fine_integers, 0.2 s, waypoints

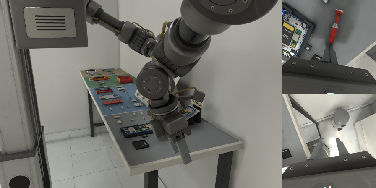R 335 -356 133, 35 -6 -94, -2 -100 5, 45. L 399 -64 29, 0 0 -100, 44 -90 0, 0. Base. Camera 106 -773 430, 27 92 -29, 96 -28 0
33499,-35634,13322,30378,-91,5443,4473,39879,-6354,2900,-30572,-7084,-16,11,0,0,0

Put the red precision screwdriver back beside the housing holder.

33502,-35635,13305,30381,-92,5443,4473,39930,-6364,2039,-30658,-7106,342,0,1,0,3
